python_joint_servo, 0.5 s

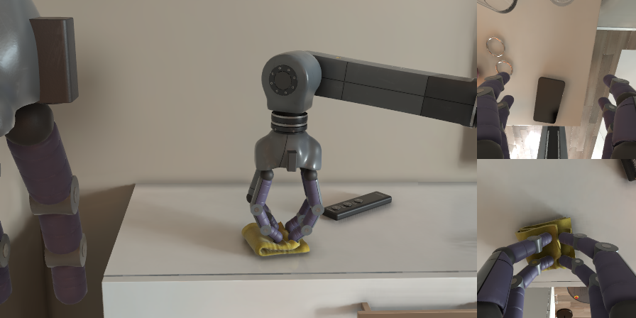R joints -37 59 50 84 -115 95 -28, 382 -718 32, 1 -1 -100, -100 0 -1, 11, tips 22 -16 175, 22 13 174, -22 13 174, -22 -15 174. L joints 102 24 -89 77 -81 98 -36, 617 -13 276, 0 0 -100, 0 -100 0, 151, tips 22 88 176, 22 -88 176, -22 -88 176, -22 88 176. Torso joints 560. Camera 513 212 444, -5 -95 -29, -100 5 1
right.servo_j([-0.654, 1.038, 0.877, 1.472, -2.003, 1.661, -0.494])
right.gripper.move(0.011)
right.move_thumb(0.022, -0.016, 0.175)
right.move_index(0.022, 0.013, 0.174)
right.move_middle(-0.022, 0.013, 0.174)
right.move_ring(-0.022, -0.015, 0.174)
left.servo_j([1.777, 0.412, -1.553, 1.336, -1.410, 1.712, -0.634])
left.gripper.move(0.151)
left.move_thumb(0.022, 0.088, 0.176)
left.move_index(0.022, -0.088, 0.176)
left.move_middle(-0.022, -0.088, 0.176)
left.move_ring(-0.022, 0.088, 0.176)
torso.move(0.560)

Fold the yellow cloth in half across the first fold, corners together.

right.servo_j([-0.655, 1.046, 0.894, 1.476, -1.998, 1.681, -0.491])
right.gripper.move(0.024)
right.move_thumb(0.022, -0.023, 0.176)
right.move_index(0.022, 0.022, 0.176)
right.move_middle(-0.022, 0.022, 0.176)
right.move_ring(-0.022, -0.023, 0.176)
